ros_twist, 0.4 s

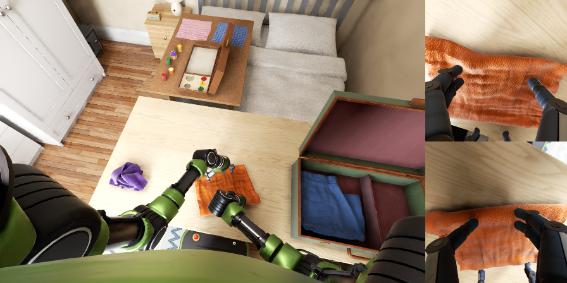R 279 -55 58, 3 5 -100, -39 92 3, 59, tips 0 -38 145, 12 37 147, -12 38 146. L 431 18 52, -5 -2 -100, 42 -91 0, 109, tips 0 64 146, 12 -63 147, -12 -63 147. Base. Head 8 62. Camera 96 9 1032, 46 7 -88, 14 -99 0

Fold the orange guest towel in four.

right_twist: {linear: {x: 0.000, y: -0.001, z: 0.000}, angular: {x: 0.00, y: 0.00, z: 0.00}}
right_gripper: {position: 0.059}
right_thumb: {thumb_x: 0.000, thumb_y: 0.000, thumb_z: 0.000}
right_index: {index_x: 0.000, index_y: 0.000, index_z: 0.000}
right_middle: {middle_x: 0.000, middle_y: 0.000, middle_z: 0.000}
left_twist: {linear: {x: 0.008, y: -0.005, z: -0.053}, angular: {x: 0.03, y: -0.05, z: -0.03}}
left_gripper: {position: 0.110}
left_thumb: {thumb_x: 0.000, thumb_y: 0.000, thumb_z: 0.000}
left_index: {index_x: 0.000, index_y: 0.000, index_z: 0.000}
left_middle: {middle_x: 0.000, middle_y: 0.000, middle_z: 0.000}
cmd_vel: {linear: {x: 0.000, y: 0.000}, angular: {z: 0.000}}
head: {pan: 0.00, tilt: 0.00}
